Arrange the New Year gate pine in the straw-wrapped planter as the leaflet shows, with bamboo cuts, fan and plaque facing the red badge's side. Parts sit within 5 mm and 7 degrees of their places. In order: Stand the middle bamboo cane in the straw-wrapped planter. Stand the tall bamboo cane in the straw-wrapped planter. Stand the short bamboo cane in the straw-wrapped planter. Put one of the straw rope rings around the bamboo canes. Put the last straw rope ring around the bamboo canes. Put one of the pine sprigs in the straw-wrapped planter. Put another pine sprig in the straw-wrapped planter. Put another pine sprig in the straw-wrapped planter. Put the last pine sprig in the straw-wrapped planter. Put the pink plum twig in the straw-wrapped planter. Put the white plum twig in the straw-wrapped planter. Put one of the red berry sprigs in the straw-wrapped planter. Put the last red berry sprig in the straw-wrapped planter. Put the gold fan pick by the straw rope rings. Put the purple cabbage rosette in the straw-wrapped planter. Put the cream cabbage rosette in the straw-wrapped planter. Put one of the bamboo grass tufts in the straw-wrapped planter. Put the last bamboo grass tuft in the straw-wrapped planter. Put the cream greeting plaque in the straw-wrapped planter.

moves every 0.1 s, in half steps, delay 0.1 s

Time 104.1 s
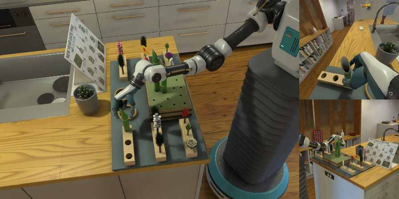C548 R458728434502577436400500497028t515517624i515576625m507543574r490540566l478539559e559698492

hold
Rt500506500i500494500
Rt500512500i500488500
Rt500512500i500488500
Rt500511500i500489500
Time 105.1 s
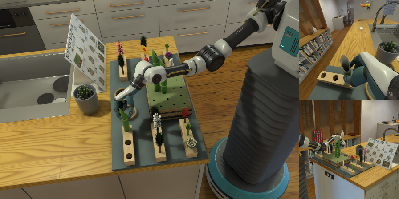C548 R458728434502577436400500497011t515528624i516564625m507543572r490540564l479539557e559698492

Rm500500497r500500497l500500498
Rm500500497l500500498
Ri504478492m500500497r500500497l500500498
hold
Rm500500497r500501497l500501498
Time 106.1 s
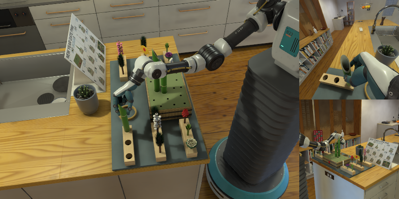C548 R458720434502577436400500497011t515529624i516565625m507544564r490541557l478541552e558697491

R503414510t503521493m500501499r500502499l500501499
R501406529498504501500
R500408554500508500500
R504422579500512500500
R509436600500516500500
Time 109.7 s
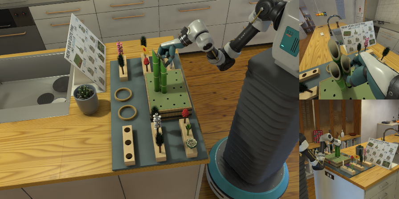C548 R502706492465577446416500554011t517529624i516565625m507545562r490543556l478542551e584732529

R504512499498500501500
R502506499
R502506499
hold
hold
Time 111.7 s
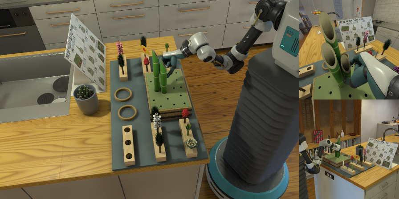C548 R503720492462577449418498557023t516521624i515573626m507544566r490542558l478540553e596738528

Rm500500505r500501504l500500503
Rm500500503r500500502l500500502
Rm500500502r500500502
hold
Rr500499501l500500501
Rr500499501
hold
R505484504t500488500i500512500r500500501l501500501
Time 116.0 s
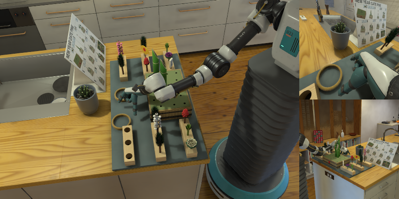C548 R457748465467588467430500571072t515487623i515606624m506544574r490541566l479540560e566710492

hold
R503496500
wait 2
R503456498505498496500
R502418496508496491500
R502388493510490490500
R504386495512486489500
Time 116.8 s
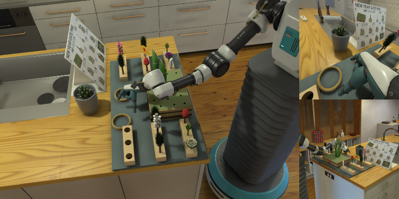C548 R457741465469590469429500570072t515487623i515606624m506544574r490541566l479540560e565707491

R502382496511484492500
R501380502508480494500
R502384513503476498500
R506386528497472502500
R510398550489470506500
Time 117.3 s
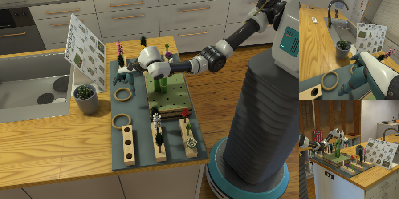C548 R457713465479594472419500559072t515487623i515606624m506544574r490541566l479540560e559697489

R514408567483470507500
R518426579480474510500
R520440577480480510500
R517466550486488505500
R510484517
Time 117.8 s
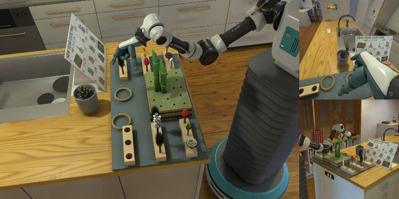C548 R460692481481587455408500539072t515487623i515606624m506544574r490541566l479540560e554701507

hold
hold
hold
hold
R502496503
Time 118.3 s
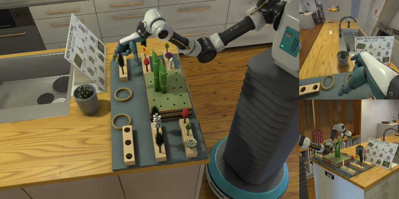C548 R461691482482586453407500537072t515487623i515606624m506544574r490541566l479540560e554701510

R502496503
R504498502
hold
hold
hold
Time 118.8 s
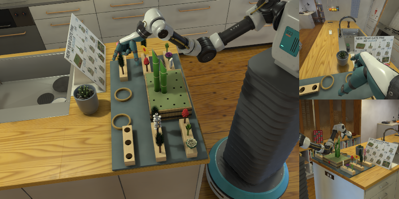C548 R461691483481586452407500537072t515487623i515606624m506544574r490541566l479540560e554702511

B502496500
B506484500
B511471500
R492502509 B514465501
B513470501
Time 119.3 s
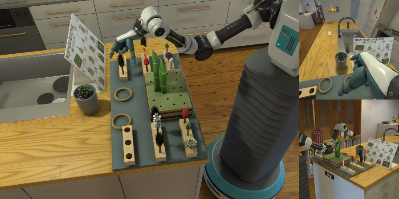C548 R455690488481586453407500537072t515487623i515606624m506544574r490541566l479540560e548701515

B508482500
R513490488501500502500
R527480480
hold
hold
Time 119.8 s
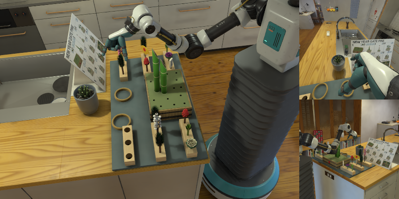C548 R449690491481586453407500537072t515487623i515606624m506544574r490541566l479540560e541702519

hold
hold
hold
hold
hold
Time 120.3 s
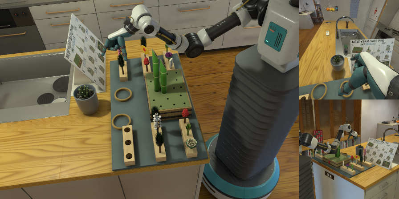C548 R447691493481586453407500537072t515487623i515606624m506544574r490541566l479540560e541701520

hold
R508536504492492503500
R507580510486484505500
R508608511485478503500
R508606507490474503500
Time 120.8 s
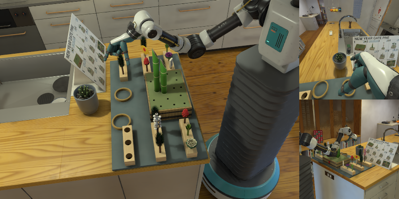C548 R449701493483583447405500530072t515487623i515606624m506544574r490541566l479540560e543707526

R507606500497474502500
R508606497503476500500
R506606498507486500500
R502606503509498498500
R500602510509510498500
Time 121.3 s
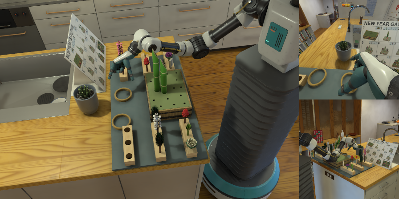C548 R450729493493583445401500513072t515487623i515606624m506544574r490541566l479540560e551717537

R499592516507518500500
R501572514506520501500
R503548510503518500500
R502522506
hold
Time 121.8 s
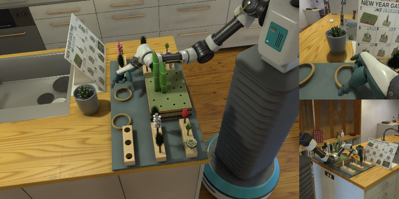C548 R449748497487586450403500526072t515487623i515606624m506544574r490541566l479540560e557722534

hold
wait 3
R502494496
hold
R502496496
hold
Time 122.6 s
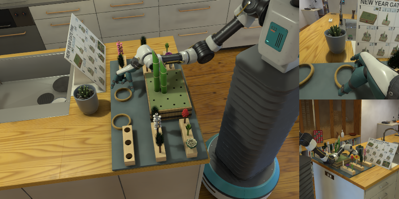C548 R449748497486586450404500527072t515487623i515606624m506544574r490541566l479540560e557723534

hold
hold
R504508499
R504522502
R504530502
R504528502
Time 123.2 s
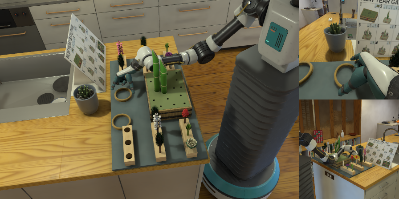C548 R449751497486586450404500526072t515487623i515606624m506544574r490541566l479540560e557723533

R504524499
R504520499
hold
R503502500
hold
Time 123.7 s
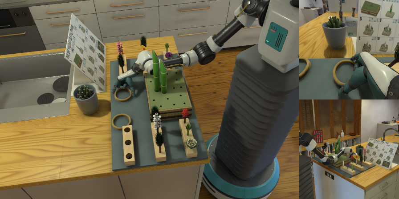C548 R449757497486586450404500526072t515487623i515606624m506544574r490541566l479540560e558724533

Rt500512502i500489502
hold
Rt500508501
Rt500502501i500497501
Rt500507502i500492502m500500498r500500498l500500499
Rt500513503i500487503m500500497r500500497l500500497
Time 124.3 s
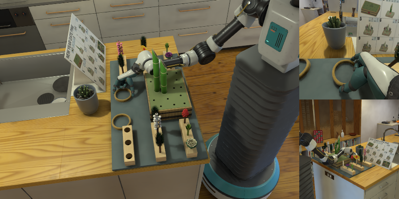C548 R449757497486586450404500526063t515493624i515599625m506544574r490541566l479540560e558724533

Rm500500497
Rm500500497r500500497
Rm500500497r500500497l501501498
Rm500500497l501501498
Rm500500497r500500497l501501498
R502494499m500500497l500500498
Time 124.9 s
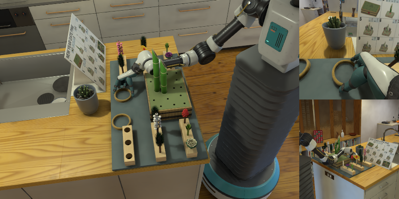C548 R449757497486586450404500526063t515494625i515599626m506544568r490540561l479540555e558724533

R502480499m500500497r500500497l500500498
R503462498500498500500
R503436490500488500500m500500497r500501498l500500498
R504416485500476500500
R505396479498470501500
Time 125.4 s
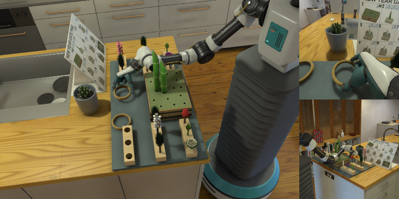C548 R449749496489586449402500522063t515494625i515599626m506544564r490541558l479541552e557723534

R507386480498468501500m500501499r499501499l500501499
R511378482500470500500
R517378485499472498500
R522378486497476500500t501513502r500501499
R526380488497478500500
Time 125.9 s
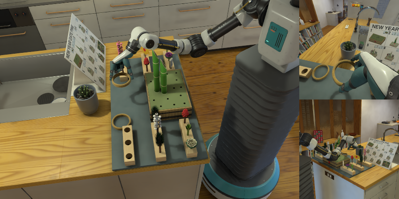C548 R451721491502585447400500496063t515494625i515599626m506545563r490542557l478542551e548714536

R530380490497482500500
R535380494499484498500
R542382494499486498500
R549384496497488500500
R558390497497492500500
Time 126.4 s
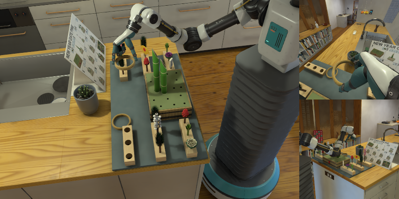C548 R460692489509584447402500482062t515495625i515598626m506545563r490543556l478542551e541704537

R564394500497492500500
R573402501497494500500
R583412501497492500500
R596428499497490500500
R599446496498486497500
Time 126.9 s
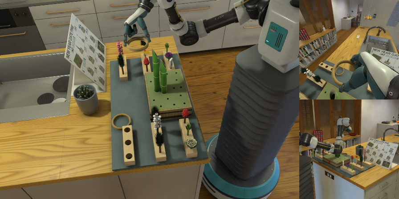C548 R477668490512583446403499476062t515495625i515598626m506545563r490543556l478542551e537696539

R590474494498484497500
R573498491499484498500
R553520491499486498500
R536528491499488498500
R518532494
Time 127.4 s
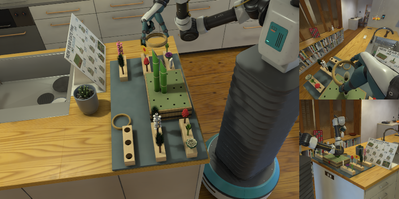C548 R496666488519582447406499465062t515495625i515598626m506545563r490543556l478542551e538697549

R509528496499496498500
R505516496
hold
hold
hold
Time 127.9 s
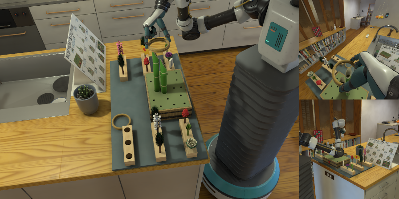C548 R497671488522582447407500463062t515495625i515598626m506545563r490543556l478542551e541700554

Rt499511502
hold
R502498503
R501500504
R501510504
R503522500
R503530498
